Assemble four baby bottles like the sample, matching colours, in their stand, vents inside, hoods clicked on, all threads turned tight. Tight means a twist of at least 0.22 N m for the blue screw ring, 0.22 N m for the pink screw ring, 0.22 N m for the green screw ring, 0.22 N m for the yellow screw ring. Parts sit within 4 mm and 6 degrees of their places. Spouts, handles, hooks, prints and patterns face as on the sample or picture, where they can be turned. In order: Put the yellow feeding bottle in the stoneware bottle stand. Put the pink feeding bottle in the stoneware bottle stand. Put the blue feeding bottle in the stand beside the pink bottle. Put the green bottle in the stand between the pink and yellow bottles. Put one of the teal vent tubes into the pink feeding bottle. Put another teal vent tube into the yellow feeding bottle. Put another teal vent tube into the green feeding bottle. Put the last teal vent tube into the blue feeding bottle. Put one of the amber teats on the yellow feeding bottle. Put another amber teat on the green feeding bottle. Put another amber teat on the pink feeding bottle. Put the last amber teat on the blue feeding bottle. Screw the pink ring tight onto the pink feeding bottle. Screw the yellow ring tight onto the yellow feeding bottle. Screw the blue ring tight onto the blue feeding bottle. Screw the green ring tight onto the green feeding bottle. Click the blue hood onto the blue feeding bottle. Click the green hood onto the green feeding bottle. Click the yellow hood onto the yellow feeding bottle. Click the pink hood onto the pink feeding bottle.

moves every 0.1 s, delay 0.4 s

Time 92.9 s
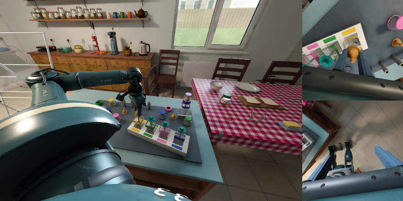C536 R612518242500600500569501428110e589483173 L482599354500600500450500587027e410542330 E546536

L499479500
L495470502
L489468506
L478477512500500500506
L466492518
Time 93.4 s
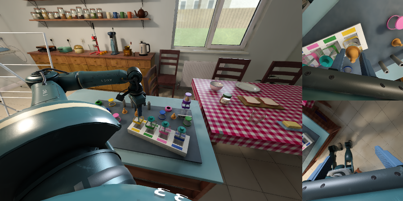C536 R612518242500600500569501428110e589483173 L482596354500600500450500587037e410541330 E546536

L458504522e481499479
L455510524e483500479
L454512525e485501481
L453513526500501500500e488499483
L453513526
